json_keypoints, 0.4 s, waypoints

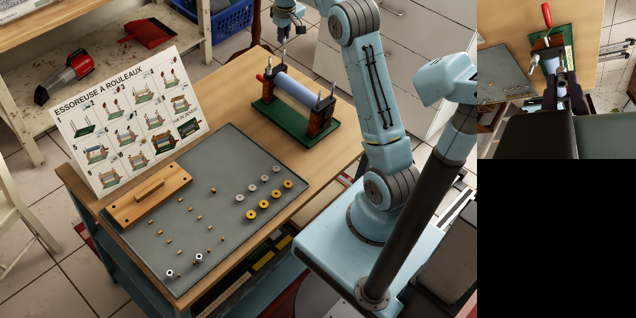R 616 -188 254, 0 0 -100, -3 -100 0, 15. Base. Camera -168 756 1168, 45 -43 -78, -69 -72 0
{"arm": {"points": [615.8, -188.2, 373.7, 616.2, -170.0, 253.8, 615.2, -205.4, 253.7]}, "base": [0.0, 0.0, 0.000]}

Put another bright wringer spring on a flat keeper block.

{"arm": {"points": [607.7, -188.2, 356.5, 607.9, -177.6, 236.5, 607.3, -197.8, 236.4]}}
